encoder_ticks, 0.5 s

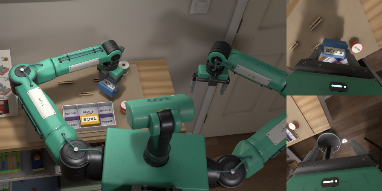R joints 117 52 -93 121 -66 97 -110, 452 -217 304, 0 0 -100, 0 -100 0, 110. L joints 90 39 -91 99 89 -89 24, 600 175 116, 0 1 -100, -60 -80 0, 79. Torso joints 639. Base. Camera -623 136 1570, 63 -6 -78, 3 -99 10
3384,2641,991,3420,1298,3157,792,110,3066,2489,1012,3174,3062,1037,2318,79,639,0,0,2048

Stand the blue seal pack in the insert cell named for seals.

3383,2641,991,3421,1297,3156,792,110,3061,2574,1017,3274,3061,1032,2576,77,639,0,0,2048
